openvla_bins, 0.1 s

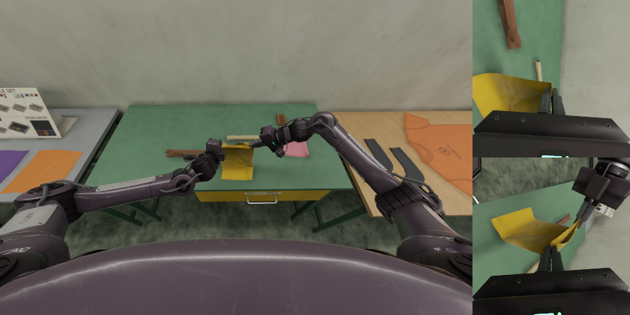R 71 -54 686, -74 19 64, -63 -54 -56, 2. L -71 -56 690, 17 -44 88, 10 -88 -46, 3. Base. Head 0 56. Camera 1642, 0 -56 -83

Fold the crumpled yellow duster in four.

128 126 134 128 128 128 0 128 126 134 129 128 128 3 128 128 128 128 128
